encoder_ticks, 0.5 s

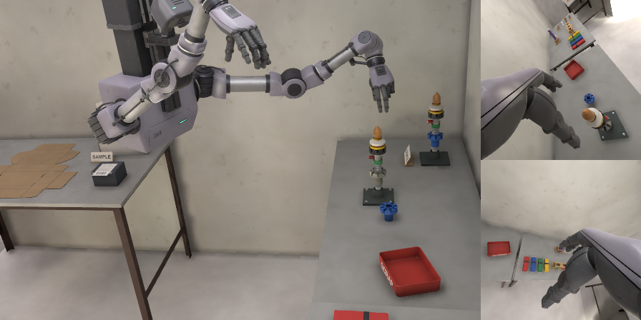R joints 117 -11 35 -2 -115 10, 607 -156 1541, 0 0 -100, 100 0 0, 96, tips 15 -12 123, 26 105 124, 5 106 125, -16 106 122, -40 102 103. L joints 70 42 48 53 -107 -66, 578 584 1147, 5 5 -100, -66 75 0, 96, tips 15 12 123, 26 -105 124, 5 -106 125, -11 -40 67, -27 -38 60. Torso joints 470. Base. Camera 1471 -1135 1912, -62 65 -44, 76 64 -13
3382,1927,2444,2025,738,2158,96,15,-12,123,26,105,124,5,106,125,-16,106,122,-40,102,103,2848,2530,2595,2653,829,1298,96,15,12,123,26,-105,124,5,-106,125,-11,-40,67,-27,-38,60,470,0,0,2048

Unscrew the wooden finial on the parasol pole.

3382,1927,2443,2025,739,2158,96,15,-12,123,26,105,124,5,106,125,-16,106,122,-40,102,103,2875,2525,2552,2654,793,1297,96,15,12,123,26,-105,124,5,-106,125,-11,-40,66,-27,-37,60,470,0,0,2048
